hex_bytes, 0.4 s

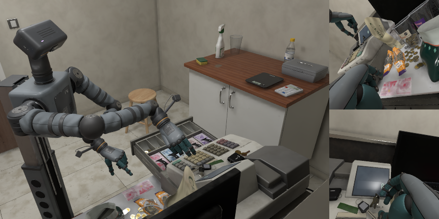R 70 642 800, 54 84 -6, 24 -22 -94, 21, tips 7 23 123, 22 66 125, 4 53 122, -10 41 66, -22 39 60. L -232 846 911, 33 93 -18, -82 37 44, 72, tips 15 12 123, 15 -105 124, 6 -43 75, -10 -40 66, -21 -39 59. Camera 922, -2 50 87, 100 4 0

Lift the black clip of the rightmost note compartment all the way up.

7A26F976B97F7694C4C7B8008008008008008008008008008008008008008008007F08027FF8007FE7FA408800800800800800800800800800800800800800800800
